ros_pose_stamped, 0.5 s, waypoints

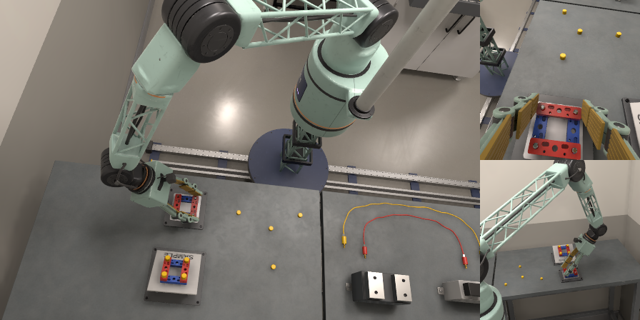R 498 538 55, -61 0 -80, 0 100 0, 81. Base. Camera 443 903 1226, -7 -43 -90, -99 -8 12
pose: {position: {x: 0.4984, y: 0.5376, z: 0.0551}, orientation: {x: 0.000, y: -0.947, z: 0.001, w: 0.320}}
gripper: {position: 0.0807}
base: {forward: 0.0000, left: 0.0000, turn_left: 0.000}

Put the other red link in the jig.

pose: {position: {x: 0.4983, y: 0.5376, z: 0.0542}, orientation: {x: 0.000, y: -0.948, z: 0.001, w: 0.320}}
gripper: {position: 0.0950}
